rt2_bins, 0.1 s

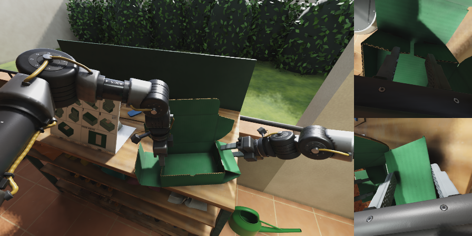R 562 -192 936, 36 68 -64, 8 -71 -70, 60. L 512 81 945, 0 0 -100, 99 11 0, 44. Base. Head 3 39. Camera 133 3 1455, 78 4 -63, 5 -100 0

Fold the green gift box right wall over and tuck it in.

0 127 135 132 123 127 128 135 128 128 128 128 128 128 149 128 128 128 128 128
